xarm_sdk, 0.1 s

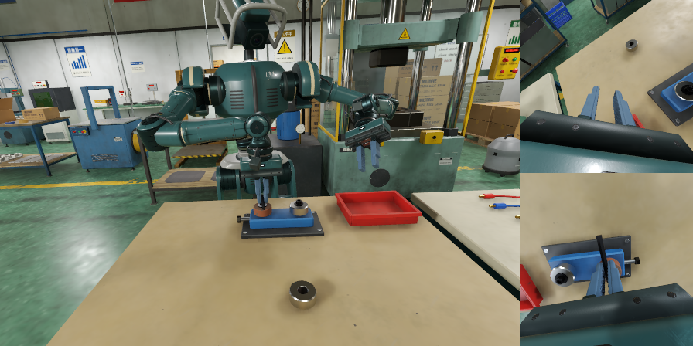R 435 -31 115, 0 -1 -100, -6 -100 1, 7. L 499 244 207, 71 -30 -64, -66 -59 -46, 26. Base. Camera 1091 -115 434, -93 11 -34, 14 99 -5
right.set_servo_cartesian([435.4, -31.5, 114.9, 179.7, 0.1, -3.3])
right.set_gripper_position(58)
left.set_servo_cartesian([498.7, 244.5, 207.5, -144.4, -38.1, -72.1])
left.set_gripper_position(200)
base.move(0.0, 0.0, 0.0)

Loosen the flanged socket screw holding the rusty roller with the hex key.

right.set_servo_cartesian([434.7, -22.4, 113.8, 180.2, 0.2, 5.3])
right.set_gripper_position(0)
left.set_servo_cartesian([499.2, 245.1, 207.0, -144.5, -38.1, -72.1])
base.move(0.0, 0.1, 0.0)
